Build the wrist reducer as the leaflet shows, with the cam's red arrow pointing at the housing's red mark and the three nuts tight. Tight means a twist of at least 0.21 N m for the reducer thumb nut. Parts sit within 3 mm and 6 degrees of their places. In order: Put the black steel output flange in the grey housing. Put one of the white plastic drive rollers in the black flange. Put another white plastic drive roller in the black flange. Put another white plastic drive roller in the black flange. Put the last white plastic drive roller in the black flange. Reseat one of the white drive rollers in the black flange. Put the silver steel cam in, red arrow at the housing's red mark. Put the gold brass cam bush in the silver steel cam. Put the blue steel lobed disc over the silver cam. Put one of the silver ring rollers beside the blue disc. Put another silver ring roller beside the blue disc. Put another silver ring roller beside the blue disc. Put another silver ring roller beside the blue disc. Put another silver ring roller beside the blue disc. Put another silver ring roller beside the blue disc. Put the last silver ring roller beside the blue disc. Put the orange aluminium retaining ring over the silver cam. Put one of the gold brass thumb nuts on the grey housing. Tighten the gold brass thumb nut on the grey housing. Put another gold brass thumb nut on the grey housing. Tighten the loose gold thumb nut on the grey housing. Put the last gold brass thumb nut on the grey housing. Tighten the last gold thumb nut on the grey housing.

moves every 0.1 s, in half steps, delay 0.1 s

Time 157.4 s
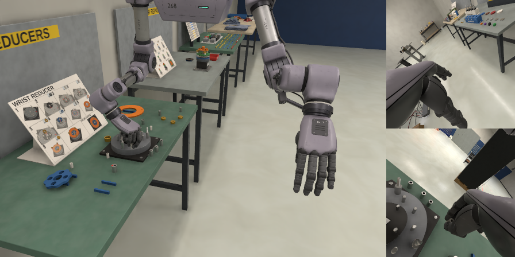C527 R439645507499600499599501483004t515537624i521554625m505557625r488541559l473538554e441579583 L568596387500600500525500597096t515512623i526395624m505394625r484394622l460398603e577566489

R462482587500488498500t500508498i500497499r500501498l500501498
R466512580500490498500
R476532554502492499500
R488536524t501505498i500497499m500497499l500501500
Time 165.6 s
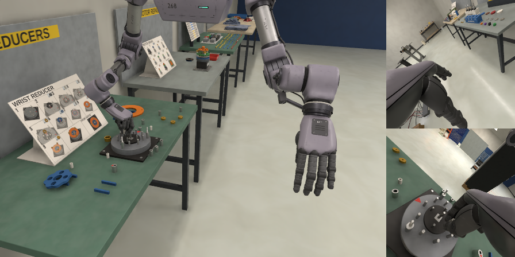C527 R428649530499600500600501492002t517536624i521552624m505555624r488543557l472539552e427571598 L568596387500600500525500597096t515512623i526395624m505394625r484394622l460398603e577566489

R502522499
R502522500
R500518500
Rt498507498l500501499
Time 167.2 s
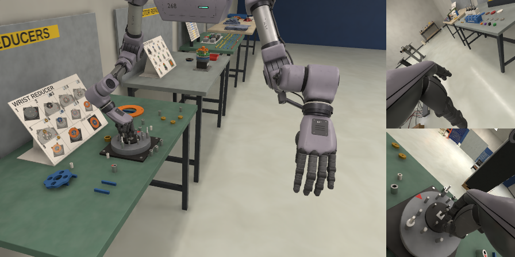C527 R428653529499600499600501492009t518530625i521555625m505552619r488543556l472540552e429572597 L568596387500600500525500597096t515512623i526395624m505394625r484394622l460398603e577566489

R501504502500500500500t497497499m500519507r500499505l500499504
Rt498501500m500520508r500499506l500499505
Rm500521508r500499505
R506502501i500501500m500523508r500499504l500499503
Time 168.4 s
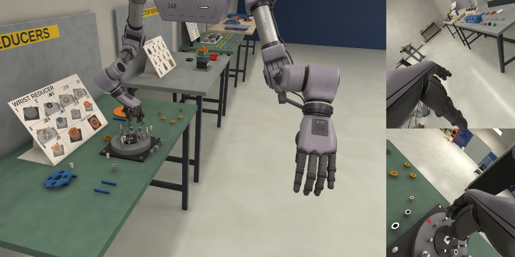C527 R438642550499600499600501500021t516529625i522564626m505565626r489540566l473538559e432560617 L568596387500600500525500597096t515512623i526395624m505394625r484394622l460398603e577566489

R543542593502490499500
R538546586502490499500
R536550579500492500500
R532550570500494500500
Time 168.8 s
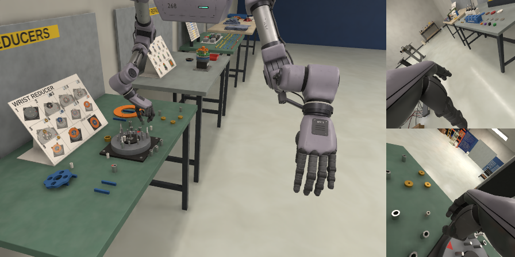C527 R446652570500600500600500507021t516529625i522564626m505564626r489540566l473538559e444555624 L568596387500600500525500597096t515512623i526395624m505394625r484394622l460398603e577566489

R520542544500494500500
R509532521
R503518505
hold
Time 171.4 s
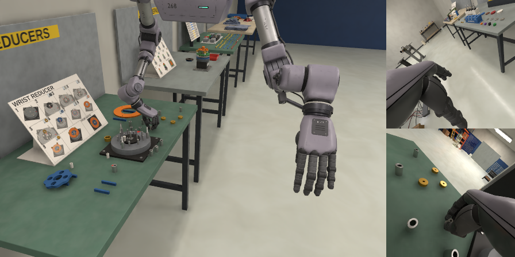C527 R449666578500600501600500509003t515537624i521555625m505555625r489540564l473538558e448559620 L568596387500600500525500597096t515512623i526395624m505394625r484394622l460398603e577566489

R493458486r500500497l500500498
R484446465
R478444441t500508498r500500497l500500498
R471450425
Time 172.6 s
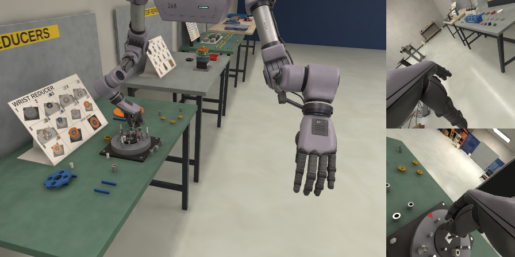C527 R434647542500600501600500509003t515537624i521555625m505555625r488542556l472539552e433569605 L568596387500600500525500597096t515512623i526395624m505394625r484394622l460398603e577566489

hold
hold
R500502502496500501500
R499506504492500500500
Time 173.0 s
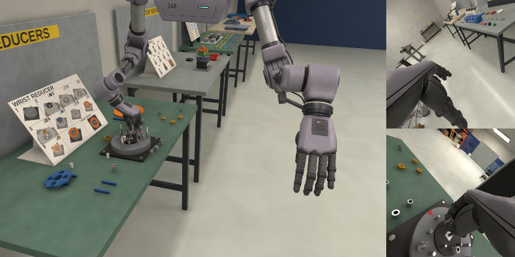C527 R434648542500600500600500509003t515537624i521555625m505555625r488543555l472540551e433569605 L568596387500600500525500597096t515512623i526395624m505394625r484394622l460398603e577566489

R499510504494500499500
R500514502
R500520498
R500522500
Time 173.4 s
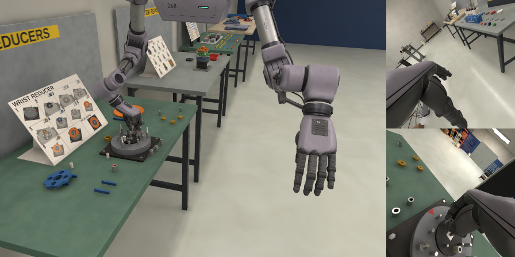C527 R434651542501600497600500509003t515537624i521555625m505555625r488543555l472540551e433569605 L568596387500600500525500597096t515512623i526395624m505394625r484394622l460398603e577566489

R500520500
R500516500
R500510500
hold
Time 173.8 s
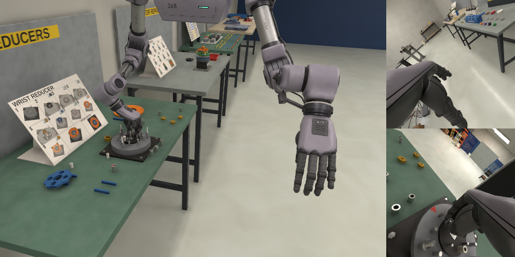C527 R434655542501600497600500509003t515537624i521555625m505555625r488543555l472540551e434570604 L568596387500600500525500597096t515512623i526395624m505394625r484394622l460398603e577566489

hold
Rt501504499i500498500m500498500
Rt500499500i500499500m500499500
Ri500501500m500501500
hold
Rt500499500i500501500m500502500
Ri500501500
Rt500495500i501506500m500506500r500500501
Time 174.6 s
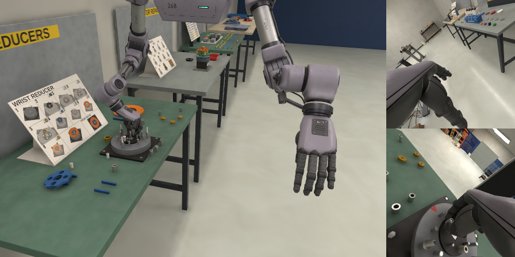C527 R434655542500600497600500509007t515535624i521557625m505557625r488543555l472540551e434570604 L568596387500600500525500597096t515512623i526395624m505394625r484394622l460398603e577566489

Rt500494500i501508500m500508500r500498505l500499504
Rt500496500i501506500m500506500r500499505
Rt500498500r500499505l500499505
Rr500499506l500499504
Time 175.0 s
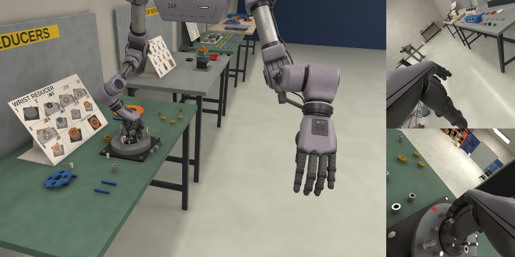C527 R434655542500600497600500509019t515530624i522564625m505564625r488541560l473539555e434570604 L568596387500600500525500597096t515512623i526395624m505394625r484394622l460398603e577566489

Rl500499504
R500486500
R499458498500502500500
R485438486500508500500r500500501
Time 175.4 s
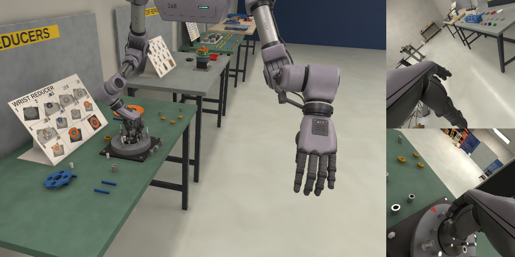C527 R434653542500600497600500509020t515530624i522564625m505564625r489540565l473538559e434569604 L568596387500600500525500597096t515512623i526395624m505394625r484394622l460398603e577566489

R463432468500520500500
R446440452500530500500
R440464444500534498500
R437486439500538498500
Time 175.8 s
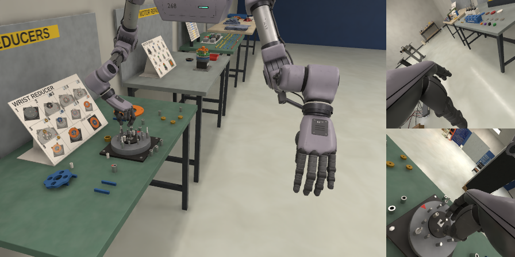C527 R426640534500600497600500492020t515530624i522564625m505564625r489540566l473538559e420564608 L568596387500600500525500597096t515512623i526395624m505394625r484394622l460398603e577566489

R435500438500538500500
R433506438500538500500
R434512440500538500500
R434518440500538500500
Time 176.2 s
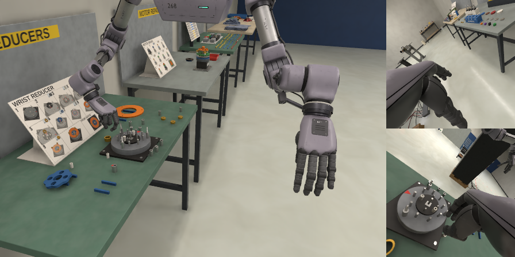C527 R410640519500600498592500461020t515530624i522564625m505564625r489540566l473538559e404562599 L568596387500600500525500597096t515512623i526395624m505394625r484394622l460398603e577566489

R434522440500538500500
R435526438500538500500
R435528438500538500500
R436532441500536502500
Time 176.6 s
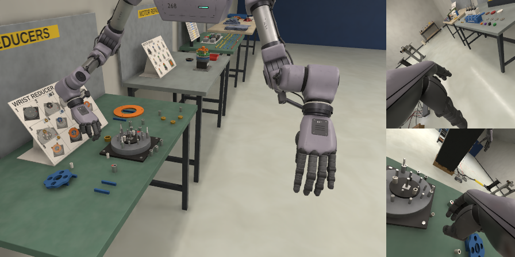C527 R395645506500600499577499436020t515530624i522564625m505564625r489540566l473538559e402565588 L568596387500600500525500597096t515512623i526395624m505394625r484394622l460398603e577566489

R434536440500538502500
R438538441500536500500
R442542444500534500500
R457540458501526502500
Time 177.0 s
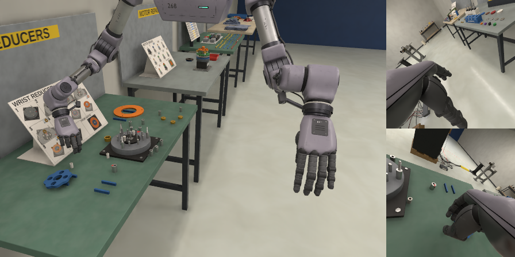C527 R381654493501600499557499418020t515530624i522564625m505564625r489540566l473538559e403570573 L568596387500600500525500597096t515512623i526395624m505394625r484394622l460398603e577566489

R475536477501516502500
R488526489500508502500
hold
hold
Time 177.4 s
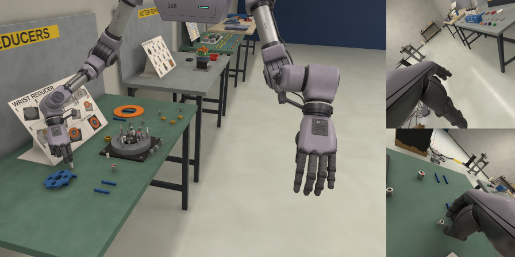C527 R378659489500600500550500413020t515530624i522564625m505564625r489540566l473538559e404571566 L568596387500600500525500597096t515512623i526395624m505394625r484394622l460398603e577566489

hold
R510516502
R517532504
R516536504
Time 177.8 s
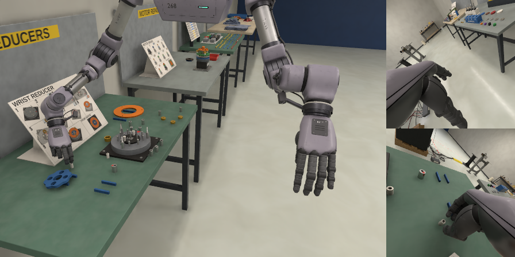C527 R380663490500600500550500413020t515530624i522564625m505564625r489540566l473538559e406572565 L568596387500600500525500597096t515512623i526395624m505394625r484394622l460398603e577566489

R504532501
R498518500
hold
hold
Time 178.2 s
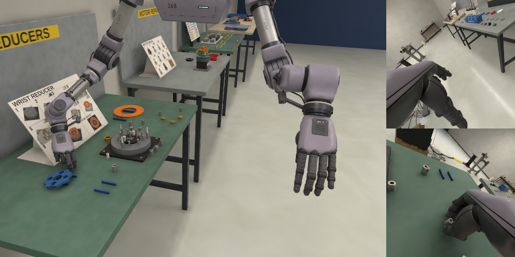C527 R380667490500600500550500413020t515530624i522564625m505564625r489540566l473538559e407573562 L568596387500600500525500597096t515512623i526395624m505394625r484394622l460398603e577566489

hold
Rt500502500i500498500m500498500
R500500500t500505500i500495500m500495500
Rm500495500
Rt500505500i500495500m500495500
Rt500504500i500495500m500494500
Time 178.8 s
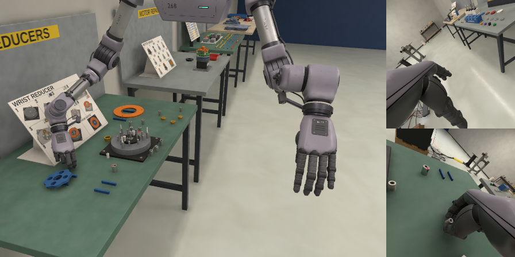C527 R380667490500600500550500413011t515534624i522560625m505560626r489540566l473538559e407573562 L568596387500600500525500597096t515512623i526395624m505394625r484394622l460398603e577566489

Rt500504500i500495500m500495500
Rt500505500i499494500m500494500
Rt501504499i500498499m500499499
Rt501508497i500497498m500497498r500500498l500500498
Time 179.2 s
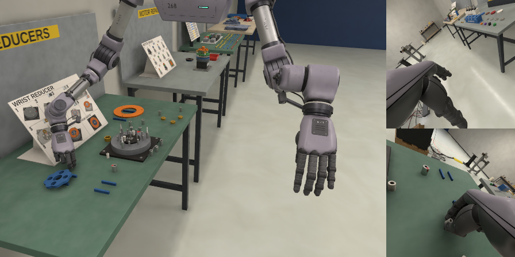C527 R380667490500600500550500413005t515536625i521556626m505555626r489540566l473538559e407573562 L568596387500600500525500597096t515512623i526395624m505394625r484394622l460398603e577566489

Rt501510496i500497498m500497497r500500497
R501498502t501510497i500495499m500495498l500500497
R512480511i500494498r500500497
R524462527500502500500r500500497l500500498
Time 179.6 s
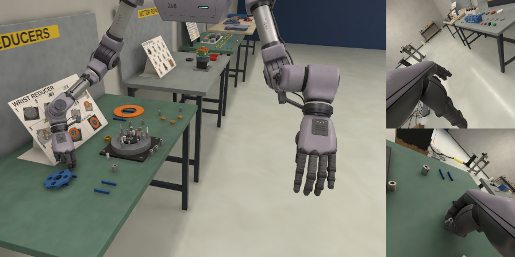C527 R381666491500600500550500413003t515538624i521556626m505555626r489540563l473538557e407573565 L568596387500600500525500597096t515512623i526395624m505394625r484394622l460398603e577566489

R545456550500504500500
R566458566500506500500r500500497l500500498
R578460577500508500500
R578464577500510498500r500501497l500501498
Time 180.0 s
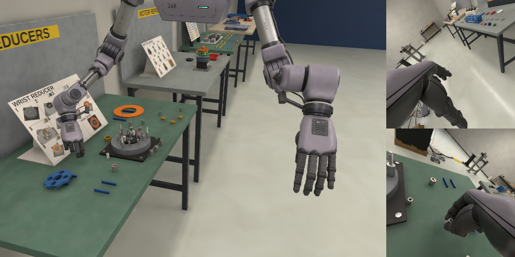C527 R392657502499600500547500412003t515537624i521556625m505555626r489540560l473538555e411569589 L568596387500600500525500597096t515512623i526395624m505394625r484394622l460398603e577566489

R576468577500508498500
R576470577500508500500r500501498l500501498
R577474579500508500500
R579478579500508498500
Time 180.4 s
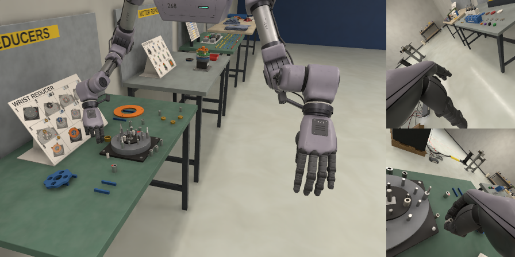C527 R408649519499600500541501409003t515537624i521555625m505555626r488541557l473539553e420562610 L568596387500600500525500597096t515512623i526395624m505394625r484394622l460398603e577566489

R574484576499508498500r500501499l500501499
R566490568498508500500
R544504546500506500500
R525516525
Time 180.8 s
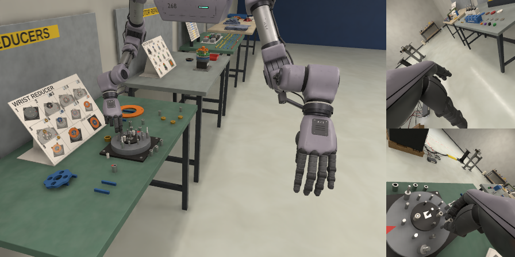C527 R423646534499600500535500406003t515537624i521555625m505555626r488542556l472540551e433555622 L568596387500600500525500597096t515512623i526395624m505394625r484394622l460398603e577566489

R508514508
hold
hold
hold
